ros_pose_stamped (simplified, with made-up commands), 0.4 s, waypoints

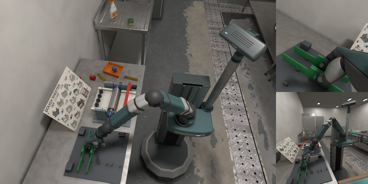R 318 -603 88, 29 -1 -96, -1 -100 0, 14, tips 15 26 124, 15 67 125, 6 43 74. Base. Camera 706 -267 1305, -59 -6 -80, -12 99 2
pose: {position: {x: 0.3178, y: -0.6032, z: 0.0882}, orientation: {x: 0.989, y: -0.003, z: 0.148, w: 0.003}}
gripper: {position: 0.0137}
thumb: {thumb_x: 0.0150, thumb_y: 0.0264, thumb_z: 0.1240}
index: {index_x: 0.0154, index_y: 0.0668, index_z: 0.1254}
middle: {middle_x: 0.0062, middle_y: 0.0434, middle_z: 0.0739}
base: {forward: 0.0000, left: 0.0000, turn_left: 0.000}

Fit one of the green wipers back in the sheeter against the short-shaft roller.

pose: {position: {x: 0.3170, y: -0.6028, z: 0.0752}, orientation: {x: 0.989, y: -0.003, z: 0.148, w: 0.002}}
gripper: {position: 0.0055}
thumb: {thumb_x: 0.0150, thumb_y: 0.0314, thumb_z: 0.1240}
index: {index_x: 0.0155, index_y: 0.0599, index_z: 0.1254}
middle: {middle_x: 0.0062, middle_y: 0.0433, middle_z: 0.0740}
base: {forward: 0.0001, left: 0.0000, turn_left: 0.001}
